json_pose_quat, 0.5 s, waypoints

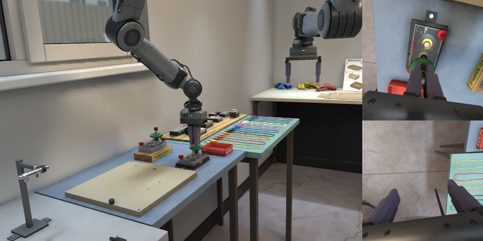R 508 -95 1100, 0 0 -100, 0 100 0, 94. L 323 281 883, 1 -1 -100, 14 99 0, 11. Base. Camera -828 -188 1239, 89 40 -21, 40 -91 -6
{"right": {"position": [0.508, -0.095, 1.100], "rotation": [0.000, 0.000, 1.000, 0.000], "gripper": 0.094}, "left": {"position": [0.323, 0.281, 0.883], "rotation": [0.003, 0.068, 0.998, -0.002], "gripper": 0.011}, "base": [0.000, 0.000, 0.000]}

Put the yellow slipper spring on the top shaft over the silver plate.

{"right": {"position": [0.508, -0.096, 1.099]}, "left": {"position": [0.323, 0.281, 0.882], "rotation": [-0.001, 0.065, 0.998, 0.000], "gripper": 0.026}, "base": [0.000, 0.000, -0.001]}
